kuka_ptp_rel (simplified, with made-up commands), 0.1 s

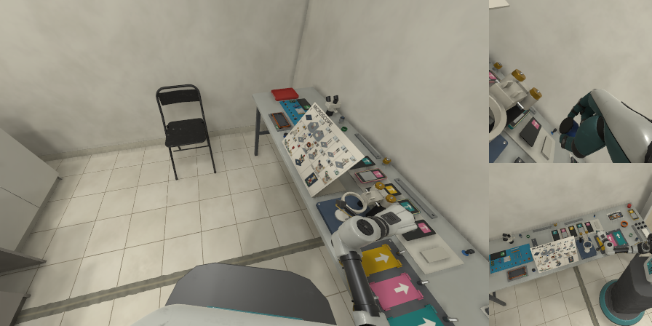R joints -12 18 100 -62 -72 77, 356 -484 202, 13 -67 -73, 42 -63 65, 17, tips 14 25 124, 15 69 125, 7 45 63, -10 43 56, -22 41 51. Torso joints 444. Base. Camera 62 -1 784, 65 7 -75, 10 -99 -1

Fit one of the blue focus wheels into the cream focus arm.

PTP_REL {A1 0.20, A2 -0.19, A3 -0.13, A4 -0.16, A5 0.04, A6 -0.16}
GRIP(1.4)
SET_base({forward 13.8, left 12.5, turn_left -0.25})
